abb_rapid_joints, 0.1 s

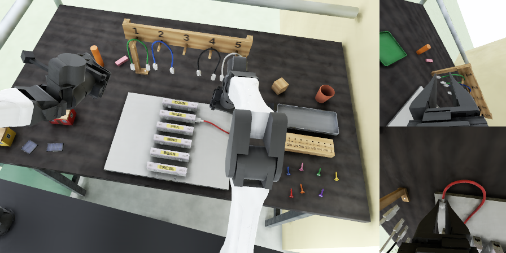R joints 9 48 74 42 84 -78, 574 -246 24, 26 14 -96, -97 5 -25, 15. L joints 24 5 126 -10 115 -99, 518 216 212, 88 7 -47, 46 -36 81, 30. Camera 99 -177 781, 45 8 -89, 23 -97 3
T_ROB_R: MoveAbsJ [8.8,48.1,74.1,41.5,84.3,-78.4], vmax, fine, tool0;
T_ROB_R: g_MoveTo 14.7;
T_ROB_L: MoveAbsJ [24.3,5.4,125.9,-10.3,115.1,-98.9], vmax, fine, tool0;
T_ROB_L: g_MoveTo 29.7;

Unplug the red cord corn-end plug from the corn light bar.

T_ROB_R: MoveAbsJ [8.9,48.1,74.1,41.5,84.3,-78.4], vmax, fine, tool0;
T_ROB_R: g_MoveTo 4.7;
